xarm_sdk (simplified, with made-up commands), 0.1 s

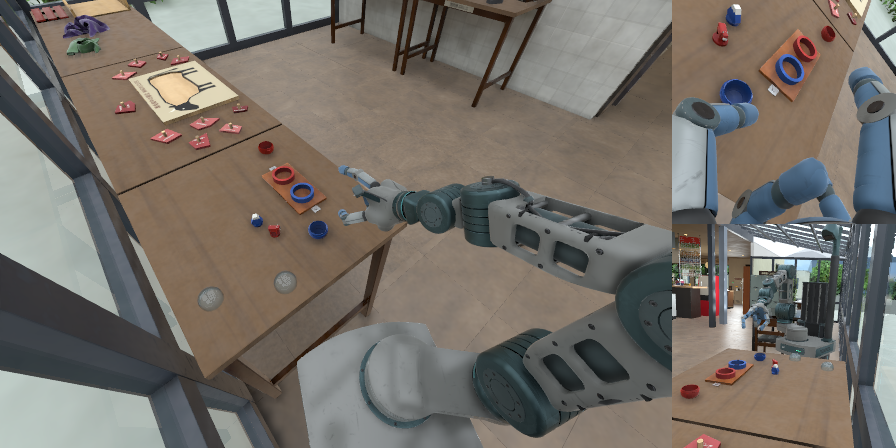R 432 -31 149, 71 30 -64, 40 -92 1, 76, tips 0 -48 158, 93 0 158, 0 47 157, 24 0 98. Base. Camera 12 143 651, 59 -16 -79, -26 -96 0
arm.set_servo_cartesian([432.2, -30.6, 149.1, 179.5, -50.5, 23.7])
arm.set_gripper_position(403)
arm.move_thumb(0.0, -47.6, 157.9)
arm.move_index(93.2, 0.0, 157.6)
arm.move_middle(0.0, 47.4, 157.4)
arm.move_ring(23.5, 0.0, 98.4)
base.move(0.0, 0.0, 0.0)

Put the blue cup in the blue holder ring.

arm.set_servo_cartesian([452.8, 17.9, 127.5, 180.0, -48.1, 24.2])
arm.move_thumb(0.0, -48.3, 158.3)
arm.move_index(93.1, 0.0, 157.6)
arm.move_middle(0.0, 47.5, 157.3)
arm.move_ring(23.4, 0.0, 99.0)
base.move(0.2, 0.0, 0.0)
